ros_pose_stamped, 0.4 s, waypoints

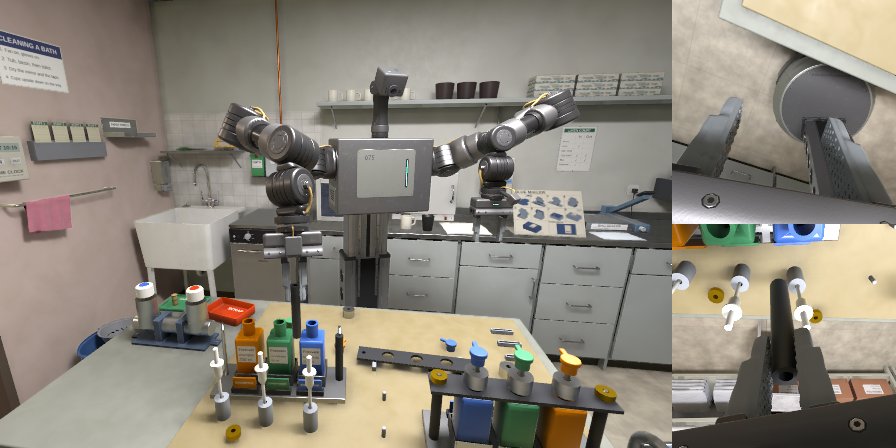R 661 -369 260, 27 -1 -96, 5 100 0, 17. L 399 236 261, 0 0 -100, -18 -98 0, 60. Base. Camera 1252 -407 553, -95 19 -25, 20 98 0
right_pose: {position: {x: 0.6608, y: -0.3693, z: 0.2603}, orientation: {x: 0.024, y: 0.990, z: -0.002, w: 0.135}}
right_gripper: {position: 0.0170}
left_pose: {position: {x: 0.3985, y: 0.2364, z: 0.2613}, orientation: {x: 0.996, y: -0.091, z: 0.000, w: 0.001}}
left_gripper: {position: 0.0601}
base: {forward: 0.0000, left: 0.0000, turn_left: 0.000}

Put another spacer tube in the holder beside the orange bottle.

right_pose: {position: {x: 0.5807, y: -0.4913, z: 0.2785}, orientation: {x: 0.035, y: 0.990, z: -0.004, w: 0.135}}
right_gripper: {position: 0.0000}
left_pose: {position: {x: 0.3984, y: 0.2359, z: 0.2616}, orientation: {x: 0.996, y: -0.092, z: 0.000, w: 0.001}}
